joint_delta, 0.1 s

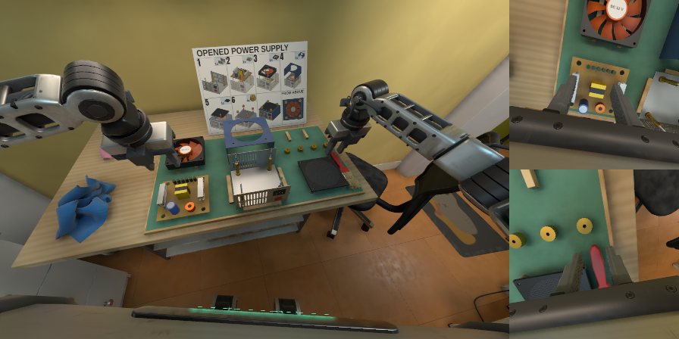R joints 61 37 -60 74 -116 90 15, 548 -253 41, 8 2 -100, 26 -97 0, 35. L joints 79 64 -78 131 74 -92 -101, 379 241 142, 23 6 -97, 24 -97 -1, 51. Torso joints 452. Base. Head 3 51. Camera 116 4 459, 62 3 -78, 5 -100 0

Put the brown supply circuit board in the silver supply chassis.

R527505512538509529528507 L470487480519458515535500 E500500
